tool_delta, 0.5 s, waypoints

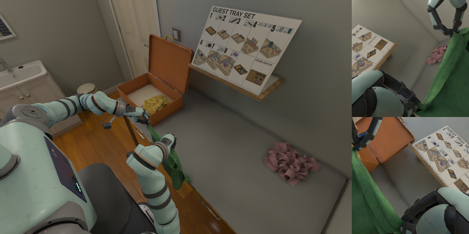R -55 526 345, 13 96 24, 46 -27 85, 0, tips 13 38 102, 19 46 104, 7 46 104. L -172 526 476, 27 96 5, -94 27 -20, 0, tips 13 -46 100, 18 -50 106, 4 -35 99. Base. Camera 836, -5 72 69, 100 7 0

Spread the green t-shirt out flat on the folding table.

R500500500t505529481i497477487m498490494 L499500500500499500500t505476482i498529485m500501499 B500500500
